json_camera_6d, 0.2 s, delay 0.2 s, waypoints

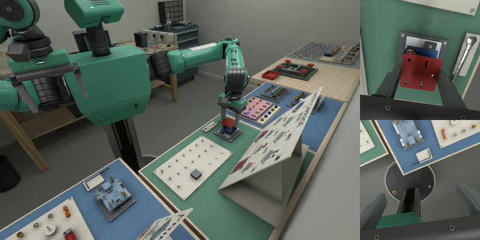R -317 -52 476, 5 82 58, -85 33 -40, 110. L 226 4 814, 5 82 57, -70 -38 60, 57. Camera 556, -5 -82 -58
{"right": {"position": [-0.317, -0.052, 0.476], "rotation": [0.521, 0.472, -0.711, -0.852, 0.334, -0.402], "gripper": 0.110}, "left": {"position": [0.226, 0.004, 0.814], "rotation": [-0.710, 0.435, -0.554, -0.702, -0.378, 0.603], "gripper": 0.057}}

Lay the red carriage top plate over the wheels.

{"right": {"position": [-0.318, -0.052, 0.475], "rotation": [0.520, 0.472, -0.712, -0.853, 0.335, -0.402], "gripper": 0.110}, "left": {"position": [0.226, 0.014, 0.820], "rotation": [-0.711, 0.431, -0.556, -0.702, -0.377, 0.604], "gripper": 0.047}}
